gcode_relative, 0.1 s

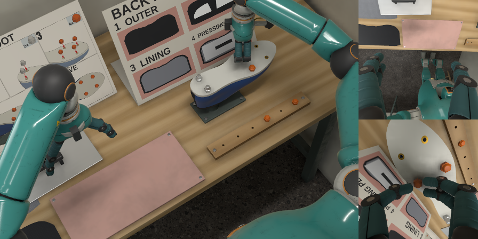R 617 -302 147, 0 1 -100, -88 47 0, 17, tips 0 -18 130, 12 16 131, -12 16 131. L 455 224 357, 0 0 -100, 0 -100 0, 126, tips 0 75 145, 12 -74 147, -12 -74 147. Base. Camera -151 303 1386, 46 -24 -85, -52 -86 -4

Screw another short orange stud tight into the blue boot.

T1 G91 G1 X0.0 Y0.0 Z0.0 A0.0 B0.0 C0.0 S19.9
